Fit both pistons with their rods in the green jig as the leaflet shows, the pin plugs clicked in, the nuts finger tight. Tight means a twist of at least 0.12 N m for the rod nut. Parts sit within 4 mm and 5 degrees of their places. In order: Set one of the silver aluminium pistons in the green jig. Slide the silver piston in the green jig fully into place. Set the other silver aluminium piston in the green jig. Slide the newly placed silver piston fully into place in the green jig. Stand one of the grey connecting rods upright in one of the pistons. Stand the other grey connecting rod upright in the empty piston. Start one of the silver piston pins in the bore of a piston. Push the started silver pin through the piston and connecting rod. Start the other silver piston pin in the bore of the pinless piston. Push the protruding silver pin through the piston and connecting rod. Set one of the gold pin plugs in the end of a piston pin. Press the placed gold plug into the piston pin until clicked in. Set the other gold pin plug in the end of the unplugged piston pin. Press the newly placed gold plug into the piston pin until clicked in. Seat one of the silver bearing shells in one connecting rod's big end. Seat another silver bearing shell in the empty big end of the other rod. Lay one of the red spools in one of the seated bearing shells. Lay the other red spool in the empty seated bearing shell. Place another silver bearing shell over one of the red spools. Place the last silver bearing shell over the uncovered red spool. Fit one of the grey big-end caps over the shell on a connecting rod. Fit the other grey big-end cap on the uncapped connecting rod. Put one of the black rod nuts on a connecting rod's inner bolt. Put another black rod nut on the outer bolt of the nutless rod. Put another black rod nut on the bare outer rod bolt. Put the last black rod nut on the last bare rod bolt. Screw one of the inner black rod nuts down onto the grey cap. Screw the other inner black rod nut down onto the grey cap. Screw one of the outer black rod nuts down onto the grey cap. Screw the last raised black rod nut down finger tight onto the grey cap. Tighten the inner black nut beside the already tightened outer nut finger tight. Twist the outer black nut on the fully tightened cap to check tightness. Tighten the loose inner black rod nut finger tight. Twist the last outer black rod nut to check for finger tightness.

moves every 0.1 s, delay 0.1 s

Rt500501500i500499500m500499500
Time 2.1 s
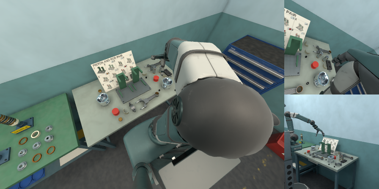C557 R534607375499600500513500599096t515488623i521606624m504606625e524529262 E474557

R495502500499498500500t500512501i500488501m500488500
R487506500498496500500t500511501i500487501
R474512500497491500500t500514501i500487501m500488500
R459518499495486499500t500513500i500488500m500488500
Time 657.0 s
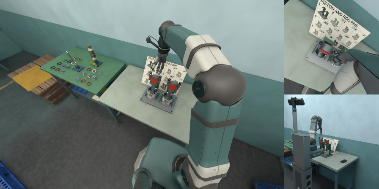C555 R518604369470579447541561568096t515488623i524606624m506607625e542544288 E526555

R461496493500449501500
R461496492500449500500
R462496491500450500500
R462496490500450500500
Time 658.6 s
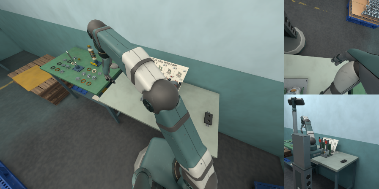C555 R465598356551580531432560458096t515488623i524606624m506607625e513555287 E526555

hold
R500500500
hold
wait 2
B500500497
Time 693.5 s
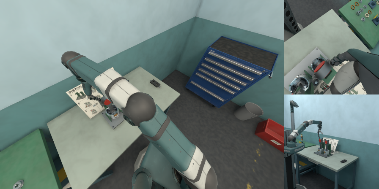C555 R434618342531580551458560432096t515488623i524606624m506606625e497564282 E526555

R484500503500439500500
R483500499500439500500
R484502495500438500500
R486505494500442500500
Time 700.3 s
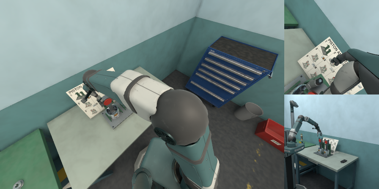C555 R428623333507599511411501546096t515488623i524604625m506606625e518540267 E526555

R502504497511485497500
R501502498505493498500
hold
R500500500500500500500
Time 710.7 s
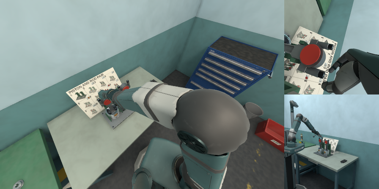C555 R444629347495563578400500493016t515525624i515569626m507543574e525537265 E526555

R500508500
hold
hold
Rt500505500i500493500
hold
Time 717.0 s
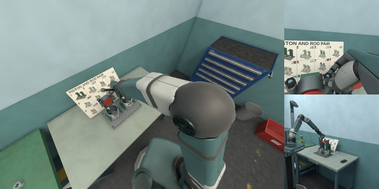C555 R445632348451587493486500599003t515533624i516558625m507545563e526538270 E526555

R500500500500500501500
R501501500500503504500t508536482i507466481
R501501500499506507500
R502501499499508511500
R502502499500510515500
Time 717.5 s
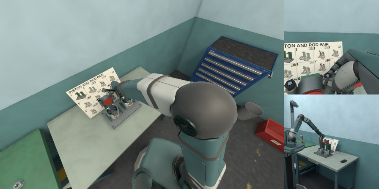C555 R445633348443582496492500600004t517533624i516558625m507545563e527538269 E526555

R503502499500510517500
R502502499500509517500
R502502499500508515500t504536482
R502502499499506512500
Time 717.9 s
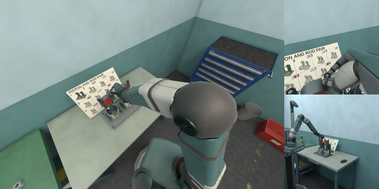C555 R445633348426567505505499600004t517533624i516558625m507545563e526538270 E526555

R501501499
R500500500500501502500
R500500500
hold
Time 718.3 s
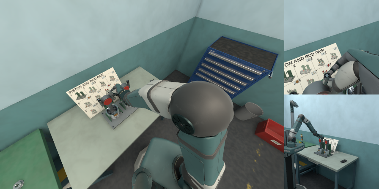C555 R446633348422563506508500600004t517533624i516558625m507545563e526538271 E526555

Rt503528488i505474487
Rt501510497i502490497
Rt500499500i500501500
Rt500497500i499503500
Rt500496500i499505500
Rt499492500i499510500m500498503
Rt499494500i500508500m499499507
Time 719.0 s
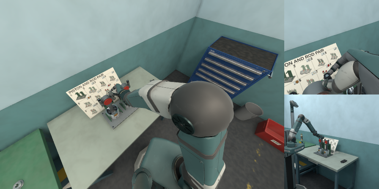C555 R446633348422563506508500600010t517529624i515562625m507545563e526538270 E526555

Rt499497500i500505500m499499505
Rm500500503
Rm500500502
R500499500m500500502
R500492500m500500502
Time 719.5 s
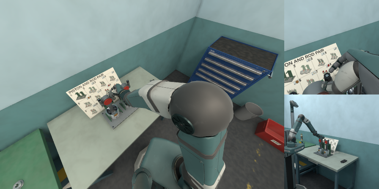C555 R446633348422563506508500600017t516524624i515569625m506543569e526538270 E526555

R500485500500499497500m500500502
R499485501500495489500m500500502
R498489501500490481500m500500502
R496492502501483472500m500500502
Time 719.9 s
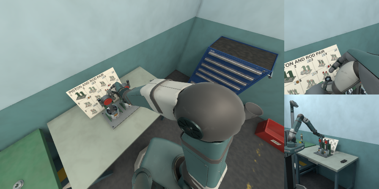C555 R445629348428570503504500600017t515524624i515569625m506543572e528536268 E526555

R495493502503477467500m500500502
R494495501506471466500m500501502
R494497500509467469500
R494498499512464472500
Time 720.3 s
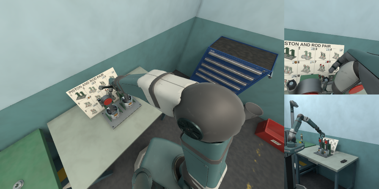C555 R445627348467594490469499595017t515524624i515569625m506543574e526538270 E526555

R494498498514463475500
R495499497515466480500
R496500497515470485500
R498500497512478489500
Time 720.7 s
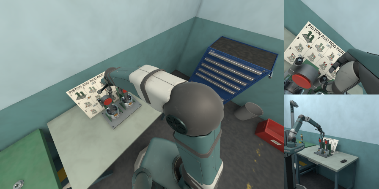C555 R444627348502600503428499569017t515524624i515569625m506544574e523540271 E526555

R499500497508485493500
R500500498504493497500
hold
R500500500
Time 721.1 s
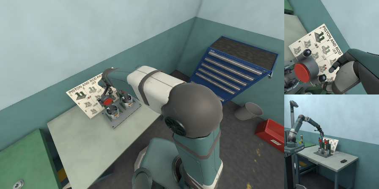C555 R444627348509599514416500554017t515524624i515569625m506544574e523539270 E526555

R500500500500500500500
R500501500
R500505501499501500500
R500510501499502501500
R500513501499502501500
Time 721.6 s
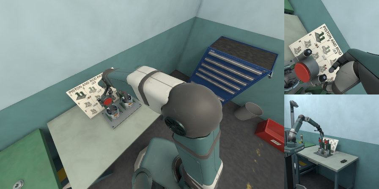C555 R444628348509599513417500555017t515524624i515569625m506544574e522540271 E526555

R500513500
hold
R500502500
hold
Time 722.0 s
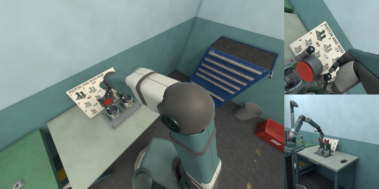C555 R444632348508599512417500556017t515524624i515569625m506544574e521541272 E526555

Rt500505500i500496500
hold
Ri500495500
Rt500504500i500495500
Rt499504500i500495500
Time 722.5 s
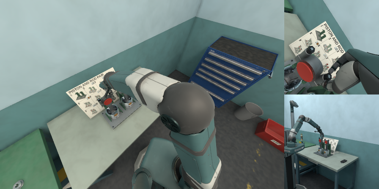C555 R444632348508599512417500556010t516529624i515565625m506544574e521541272 E526555

Ri500495500
Rt500499500i501495500
Ri501495500
Rt501514496i502487496m500500498
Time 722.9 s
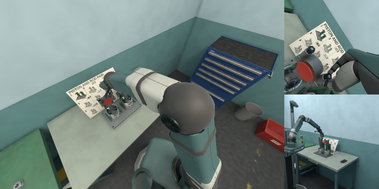C555 R444632348508599512417500556007t515530625i516560626m506544574e521541272 E526555

Rt503529489i505475488m500500497
Rt505539481i507467480m500500497
Rm500500497
Ri507467481m500500497
Rt504537482m500500497
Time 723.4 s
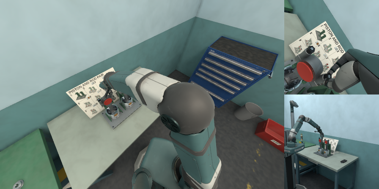C555 R444632348508599512417500556003t516533624i516558625m507544571e521541272 E526555

Ri507466481m500500497
hold
Rm500500497
R500500500499502501500
R500500501497506502500m500500497
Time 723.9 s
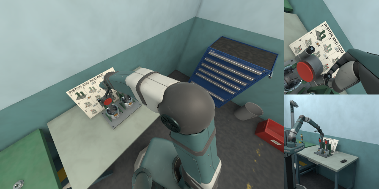C555 R444632348508599512417500556003t515533624i516558625m507544567e521541272 E526555

R501500502494510504500
R501500502493513506500t505537482m500500497
R501500502492515508500
R502500502492516508500
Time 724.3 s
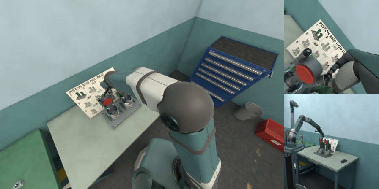C555 R444632348503600503427500568003t513533624i516558625m507544564e521541273 E526555

R502500502492516508500
R503500502493516509500
R503500502494515509500t509537482m500501500
R503500501495513508500
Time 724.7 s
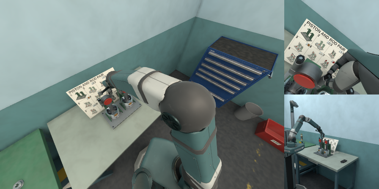C555 R444632349490599494444500583003t512533624i516558625m507544563e523541273 E526555

R502500501497508505500
R501500501498504502500
hold
R500500500500500500500
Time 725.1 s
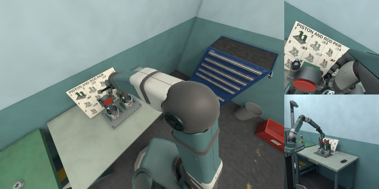C555 R444632349483598490453501588003t513533624i516558625m507545563e523540273 E526555

hold
hold
R501500501499504503500
R502500501498508506500t510537482
R503501500496512509500
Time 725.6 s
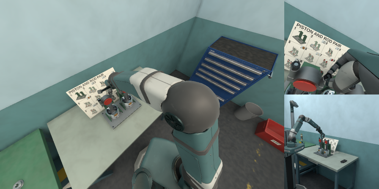C555 R444632349481598490456500590003t513533624i516558625m507545563e523540272 E526555

R503501500495514511500
R503501500496515513500
R503501500496515514500
R503501500497514514500
